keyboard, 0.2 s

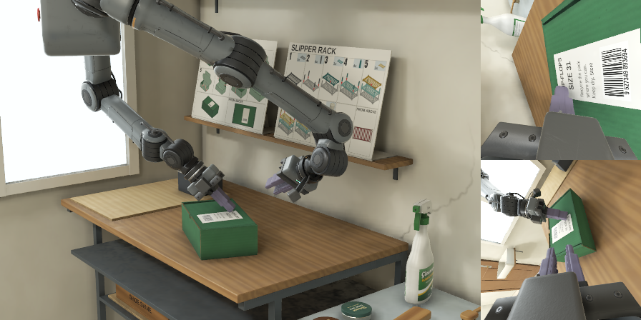R 86 487 1807, -58 47 67, 75 61 23, 18. L -31 594 1978, 70 70 -13, -69 71 13, 0. Base. Camera 695, 0 23 97, 100 0 0

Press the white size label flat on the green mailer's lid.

L> a8 r22 w2
